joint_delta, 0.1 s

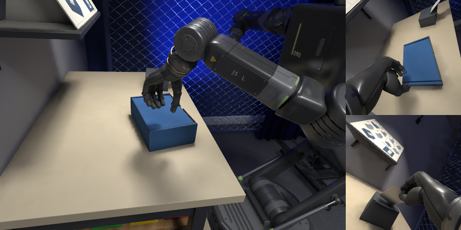R joints 31 86 -74 133 -58 -70 125, 431 -354 945, 86 -10 -50, 50 -6 87, 0, tips 15 41 124, 21 53 125, 4 51 126, -12 49 121, -28 49 110. L joints 73 30 -54 77 78 -78 -14, 578 115 950, -9 0 -100, -58 81 5, 30, tips 15 -24 124, 21 -70 125, 4 -69 125, -13 -71 121, -27 -72 109. Torso joints 269. Base. Camera 682 644 1234, -20 -84 -50, -98 18 8

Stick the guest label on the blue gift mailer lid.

R513543519547531511486500t501509497i500495498m501497498r500500500 L500500500500500500500499t500500500i500501500m500500499r500500500l500500500
